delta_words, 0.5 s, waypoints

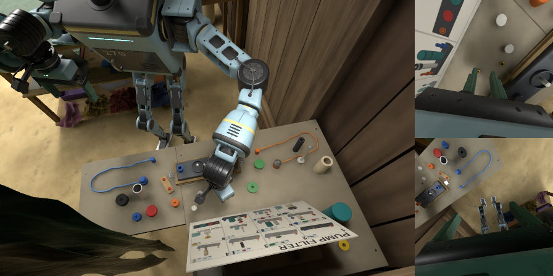R -415 514 437, 0 100 0, -99 0 17, 110. L -2 837 237, 1 100 0, -53 0 85, 27. Base. Camera 889, -5 87 48, 100 6 0

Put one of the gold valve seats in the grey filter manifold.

R up 1 L right 21 down 33 near 2 ccw 1 B500500500
